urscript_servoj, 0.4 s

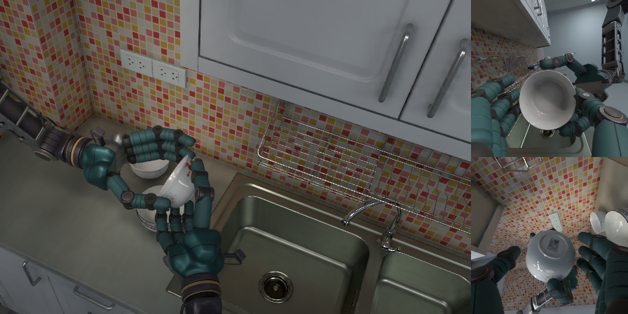R joints 58 55 23 125 100 66 0, 693 -207 307, 81 57 11, -9 31 -95, 144, tips 0 -87 231, 37 80 235, 0 86 234, -37 85 234. L joints 6 62 1 97 -98 -74 101, 700 -162 322, 8 -100 4, -98 -8 -15, 124, tips 0 72 236, 37 -96 235, 0 -81 237, -37 -73 237. Torso joints 222. Camera 66 -541 1156, 66 23 -71, 40 -91 8
servoj([1.0121, 0.9593, 0.4015, 2.1790, 1.7479, 1.1496, 0.0064]) # right
rq_move(73) # right
set_thumb([0.000, -0.087, 0.231]) # right
set_index([0.037, 0.080, 0.235]) # right
set_middle([0.000, 0.086, 0.234]) # right
set_ring([-0.037, 0.085, 0.234]) # right
servoj([0.1100, 1.0888, 0.0102, 1.6892, -1.7066, -1.2858, 1.7663]) # left
rq_move(98) # left
set_thumb([0.000, 0.072, 0.236]) # left
set_index([0.037, -0.096, 0.235]) # left
set_middle([0.000, -0.081, 0.237]) # left
set_ring([-0.037, -0.073, 0.237]) # left
set_torso([0.222])

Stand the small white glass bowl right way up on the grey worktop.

servoj([1.0124, 0.9608, 0.4012, 2.1780, 1.7475, 1.1507, 0.0060]) # right
rq_move(84) # right
set_thumb([0.000, -0.081, 0.232]) # right
set_middle([0.000, 0.083, 0.235]) # right
set_ring([-0.037, 0.084, 0.234]) # right
servoj([0.1105, 1.0884, 0.0111, 1.6906, -1.7053, -1.2864, 1.7647]) # left
rq_move(117) # left
set_thumb([0.000, 0.055, 0.236]) # left
set_index([0.037, -0.095, 0.235]) # left
set_middle([0.000, -0.067, 0.237]) # left
set_ring([-0.037, -0.062, 0.237]) # left
